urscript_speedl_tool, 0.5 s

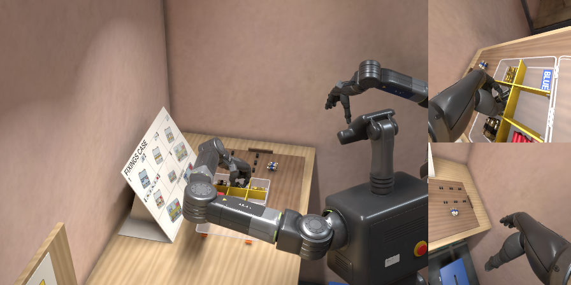R 430 946 1622, 0 100 0, -44 0 90, 96, tips 15 -12 123, 21 106 124, 4 106 125, -13 107 122, -28 104 102. L 84 1187 1519, 3 100 2, -84 4 -54, 12, tips 15 -28 124, 15 -65 125, 7 -45 62, -10 -42 56, -22 -42 51. Camera 1221, -1 55 84, 100 1 0

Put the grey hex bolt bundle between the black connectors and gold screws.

speedl(in_tool([0.000, 0.000, 0.000, 0.00, 0.00, 0.00]), a=5) # right
rq_move(0) # right
set_thumb([0.000, 0.000, 0.000]) # right
set_index([0.000, 0.000, 0.000]) # right
set_middle([0.000, 0.000, 0.000]) # right
set_ring([0.000, 0.000, 0.000]) # right
set_little([0.000, 0.000, 0.000]) # right
speedl(in_tool([0.001, -0.001, -0.002, 0.00, 0.00, 0.00]), a=5) # left
rq_move(216) # left
set_thumb([-0.002, 0.018, 0.004]) # left
set_index([-0.002, -0.018, 0.004]) # left
set_middle([0.000, 0.000, 0.000]) # left
set_ring([0.000, 0.002, 0.000]) # left
set_little([0.000, 0.000, 0.000]) # left
